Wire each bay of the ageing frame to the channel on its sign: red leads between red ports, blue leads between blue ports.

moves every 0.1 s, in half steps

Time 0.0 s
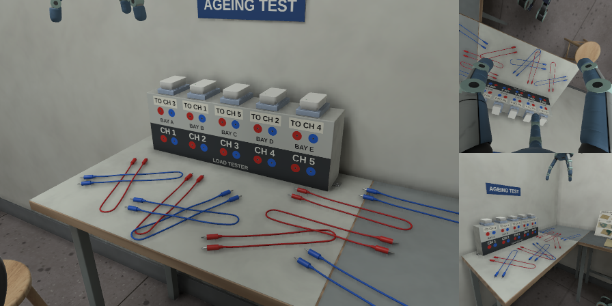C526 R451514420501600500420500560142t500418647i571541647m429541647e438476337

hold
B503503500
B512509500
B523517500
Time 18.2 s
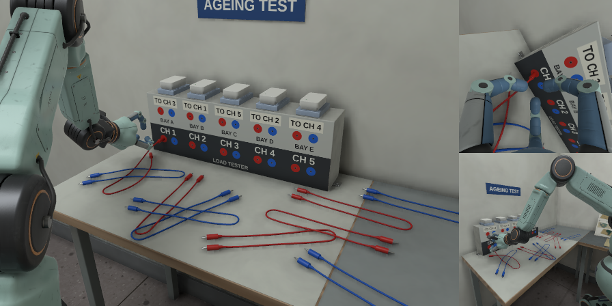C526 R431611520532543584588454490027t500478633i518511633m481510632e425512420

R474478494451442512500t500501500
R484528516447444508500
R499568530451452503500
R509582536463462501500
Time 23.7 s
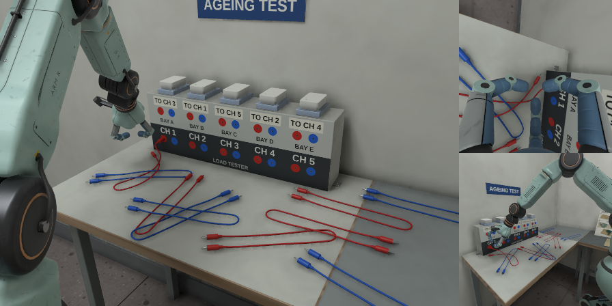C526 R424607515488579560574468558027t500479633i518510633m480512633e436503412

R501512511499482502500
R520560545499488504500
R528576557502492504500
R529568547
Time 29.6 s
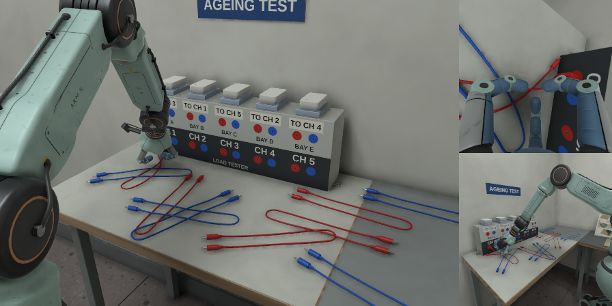C526 R440629517482579559571469564026t500479633i518510633m482511633e445516421

R510482500499500502500
R520468501
R535484498
R544512497
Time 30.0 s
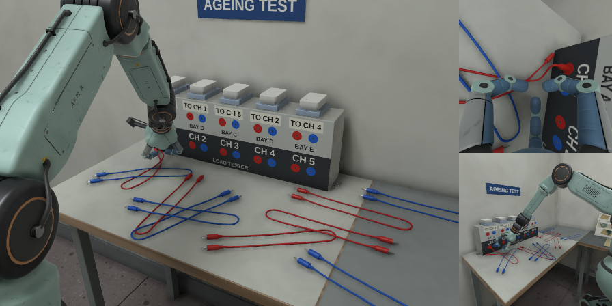C526 R446626517481579559571470564026t500479633i518510633m482511632e447514419

R532532506
R506538515t500501500i499500499
R479532519t500504498i495497497m504497497
R462516521t500503500i498499500m502499500
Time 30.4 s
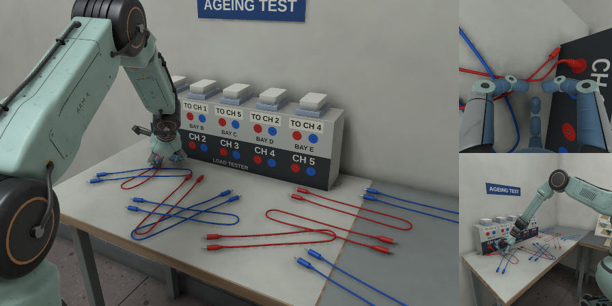C526 R445633520481579559571470564022t500481632i516509631m483510631e449520423

R471504513t500504498i495497497m505497497
R489502504t500507496i490494494m510494494
Rt500501499i498499499m502499499
Rt500497502i504502503m497502503
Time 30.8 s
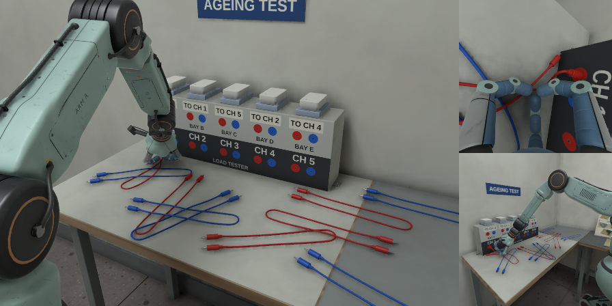C526 R443633521481579559571470564010t500485630i510506629m489506629e447521424

hold
hold
R511498478t500497501i504502501m496502501
R520498460498500499500
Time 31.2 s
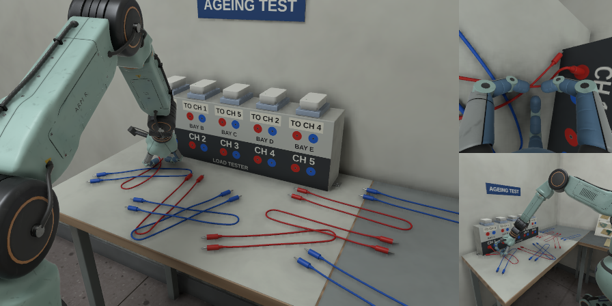C526 R444633518481579559571470564023t500480632i517509632m483510632e447520423

R517504470
R504510493i501501500
R490512518500500500500
R482508534
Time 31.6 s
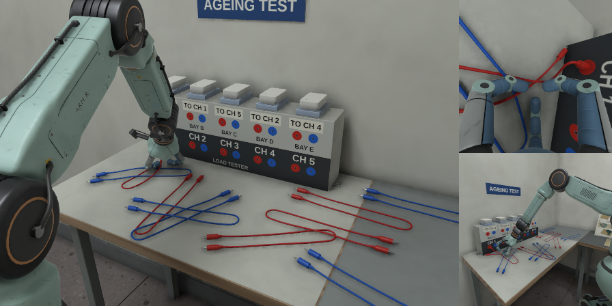C526 R445634517481579558571470564025t500479632i518510633m482510632e448520423

R477506538
R475506536
R482504524t500499501
R491502511
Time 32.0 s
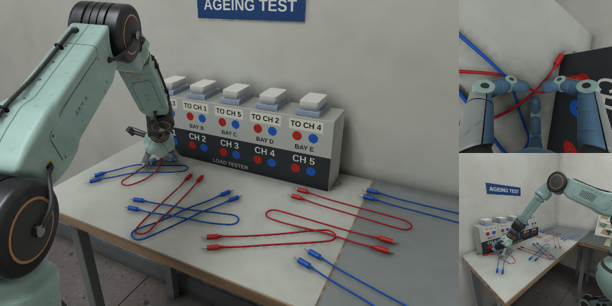C526 R441634523481579558571470564024t500480632i517510632m482510632e446523425

R501498496t500498501
R506492487
R505494488t500498501i502501501
hold
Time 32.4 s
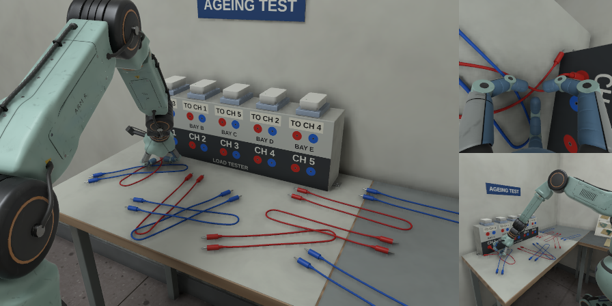C526 R442633521481579558571470564026t500478633i518511633m482510632e446521424

hold
Rt500501500
hold
hold
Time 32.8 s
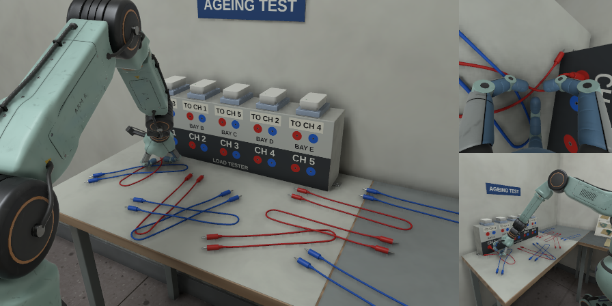C526 R442633521481579558571470564026t500479633i519511633m482510632e446521424

hold
R507498488501514498500t500502500i498499500m502499500
R510498475501528498500t500503498i497498498m503498498
R510498472500526500500t500502500i498498500m502499500
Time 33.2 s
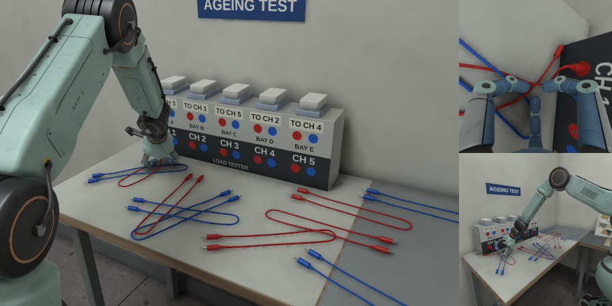C526 R443633518489579561578469554022t500481632i517510632m484509632e445518423

R511500478500522500500t500504498i495497497m505497497
R508502484500518500500t500500501i500500501m500500501
R506502484500516500500
R505510488500510500500
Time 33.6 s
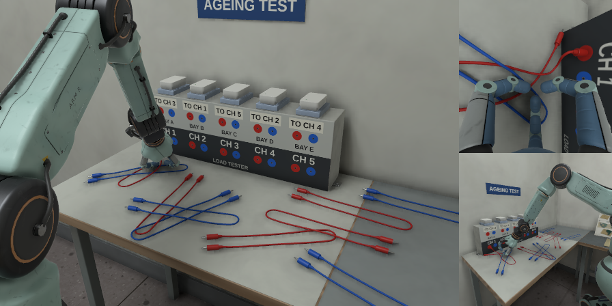C526 R445633514497579562584469544020t500482633i516509632m485509632e444515421

R502522494
R502520501500502500500
hold
R502514501
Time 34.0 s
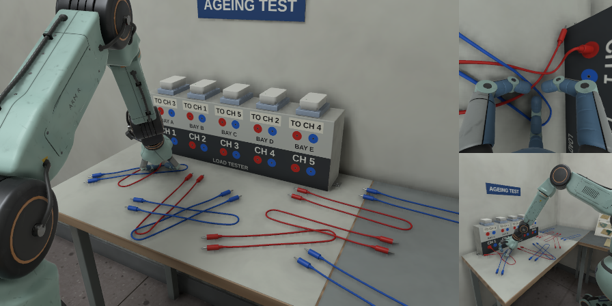C526 R445635513497579561585470543020t500483632i516509633m485510632e444516422

Rt500503501i496498500m503497501
Rt500504501
Ri495497500m503496500
Rt500504501i495497500m503495500
